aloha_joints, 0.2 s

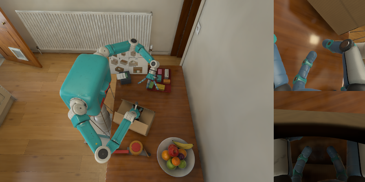R joints 58 58 -62 122 80 -48 128, 405 -85 957, 15 65 -75, 60 -66 -45, 44, tips 0 -29 123, 29 0 123, 0 29 123, -29 0 123. L joints 60 61 -64 92 -54 64 -74, 454 178 947, -16 -71 -68, -14 -67 73, 19, tips 0 16 123, 96 0 109, 0 -16 123, -90 0 114. Torso joints 464. Base. Camera 491 -665 2129, -9 55 -83, 98 17 1
[1.039, 1.057, -1.109, 1.599, -0.948, 1.111, -1.293, 0.15, 0.000, 0.016, 0.123, 0.096, 0.000, 0.109, 0.000, -0.016, 0.123, -0.090, 0.000, 0.114, 1.019, 1.008, -1.091, 2.121, 1.391, -0.846, 2.231, 0.35, 0.000, -0.029, 0.123, 0.029, 0.000, 0.123, 0.000, 0.029, 0.123, -0.029, 0.000, 0.123, 0.464, 0.000, 0.000, 0.000]

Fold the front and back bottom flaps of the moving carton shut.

[1.039, 1.056, -1.109, 1.599, -0.948, 1.111, -1.293, 0.15, 0.000, 0.017, 0.124, 0.097, 0.000, 0.109, 0.000, -0.016, 0.123, -0.094, 0.000, 0.110, 1.058, 0.946, -1.120, 2.090, 1.349, -0.907, 2.291, 0.35, 0.000, -0.029, 0.123, 0.029, 0.000, 0.124, 0.000, 0.029, 0.123, -0.029, 0.000, 0.123, 0.464, 0.000, 0.000, 0.000]
